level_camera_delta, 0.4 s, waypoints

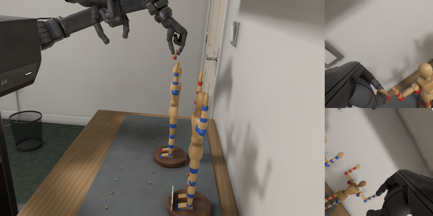R -99 83 610, 33 91 -26, 94 -33 4, 18, tips 13 18 105, 13 61 105, 5 36 62, -9 34 55, -18 33 50. L 56 166 931, -2 98 -17, -100 -1 8, 0, tips 13 -32 104, 13 -49 105, 6 -37 54, -8 -35 49, -18 -34 44. Base. Camera 538, 2 38 93, 100 -6 0

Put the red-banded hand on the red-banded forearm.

R500500500500500500501t500500500i500500500m500500500l501500499 L510494477500500499500t501492498i501507498m500500501r500500500l500500500 B500500500
